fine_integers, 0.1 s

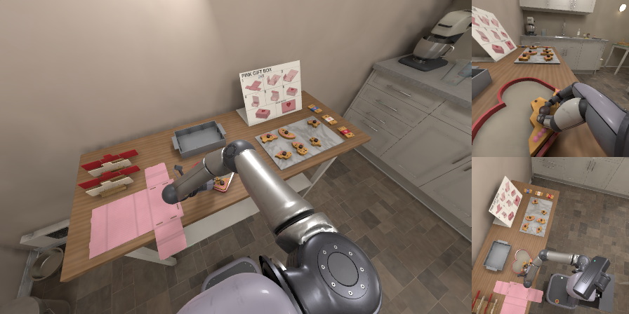R 505 -79 40, 64 -32 -70, -43 -90 2, 8, tips 13 25 104, 13 53 105, 6 38 54, -8 36 48. Base. Camera 120 -32 661, 56 -26 -79, -42 -91 0
50482,-7929,3969,26733,-5896,11112,810,1281,2466,10429,1272,5302,10537,576,3772,5359,-840,3582,4762,0,0,0

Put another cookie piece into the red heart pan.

50332,-7994,3442,26740,-5908,11099,0,1391,3276,10222,1369,4501,10270,570,3727,5387,-837,3538,4800,5,3,-1
